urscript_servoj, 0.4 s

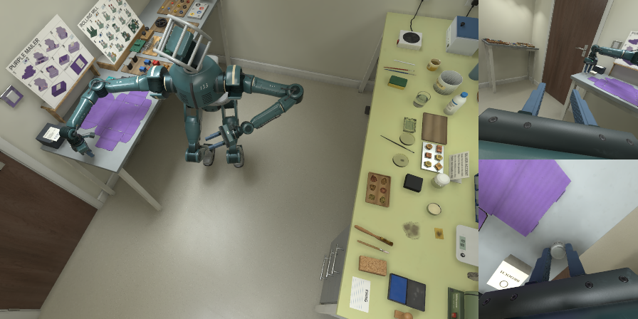R joints 122 81 -126 71 -85 88 39, 402 -611 853, 0 0 -100, 76 65 0, 27. L joints 95 79 -109 136 -144 -10 -136, 392 102 976, 43 -90 -6, -90 -43 0, 46. Torso joints 268. Base. Camera 1114 408 2184, -46 -11 -88, -7 99 -8
servoj([2.1365, 1.4123, -2.1913, 1.2470, -1.4753, 1.5393, 0.6721]) # right
rq_move(192) # right
servoj([1.6614, 1.3725, -1.8974, 2.3718, -2.5176, -0.1676, -2.3722]) # left
rq_move(148) # left
set_torso([0.268])
set_base([0.000, 0.000, 0.0000])

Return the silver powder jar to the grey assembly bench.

servoj([2.1287, 1.4134, -2.1922, 1.2496, -1.4731, 1.5295, 0.6739]) # right
rq_move(255) # right
